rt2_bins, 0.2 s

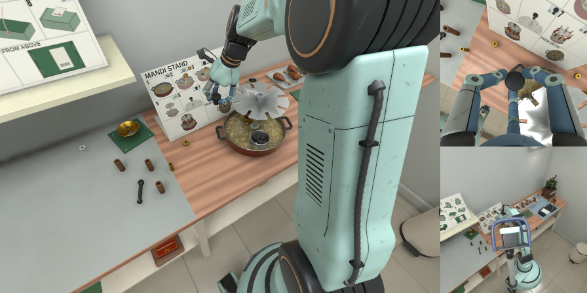R 520 -113 232, 29 17 -94, 1 -99 -17, 28, tips 0 -20 147, 20 12 146, -20 11 146. Base. Head -32 52. Camera 36 170 670, 52 -33 -79, -53 -85 0

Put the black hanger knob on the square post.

0 115 97 144 128 128 128 231 128 128 128 129 128 129 128 128 128 128 128 128 128 128
